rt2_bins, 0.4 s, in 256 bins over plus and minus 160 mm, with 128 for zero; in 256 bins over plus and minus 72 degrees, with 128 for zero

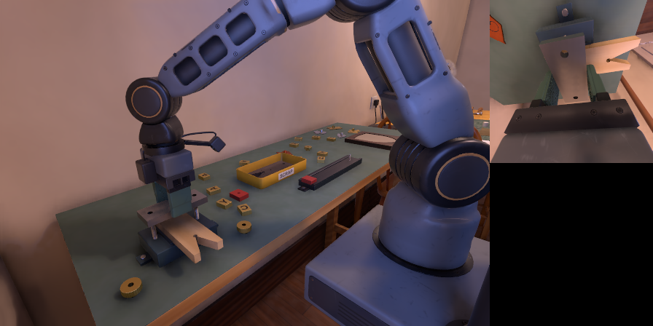R 381 331 87, -1 0 -100, -100 -1 1, 48. Base. Camera -29 500 316, 71 -61 -35, -66 -75 -5

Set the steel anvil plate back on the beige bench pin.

0 128 127 125 128 128 128 163 128 128 128
